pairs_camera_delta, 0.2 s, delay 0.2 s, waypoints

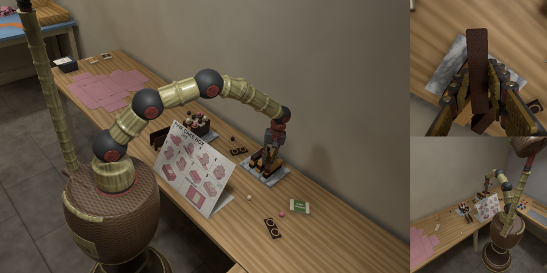R 315 114 1535, -8 76 65, -99 -16 7, 28. Base. Camera 1222, 7 -76 -65

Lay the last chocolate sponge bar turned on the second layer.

position x=+28 y=-10 z=+24 rotation rx=-1.8 ry=+21.7 rz=+18.3 grip=-1 | base forward=+0 left=-1 turn_left=+0.0
